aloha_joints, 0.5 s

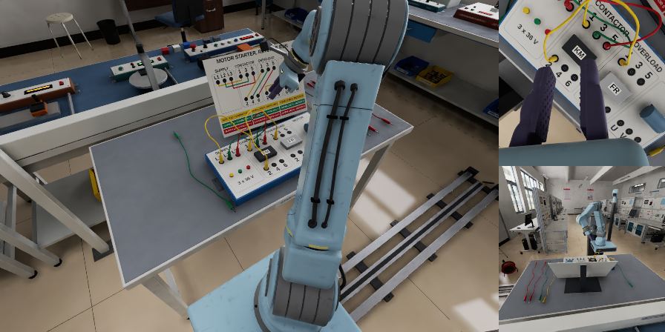R joints 43 25 4 90 9 84 48, 512 -251 1093, 31 45 -84, 82 -57 0, 24. Torso joints 496. Base. Head -32 49. Camera 6 144 1481, 56 -34 -76, -52 -85 0
[0.755, 0.441, 0.065, 1.576, 0.154, 1.470, 0.833, 0.33, 0.496, 0.000, 0.000, 0.000, -0.553, 0.859]

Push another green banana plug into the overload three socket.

[0.508, 0.415, 0.163, 1.520, -0.216, 1.579, 0.714, 0.33, 0.496, 0.000, 0.000, 0.000, -0.553, 0.859]
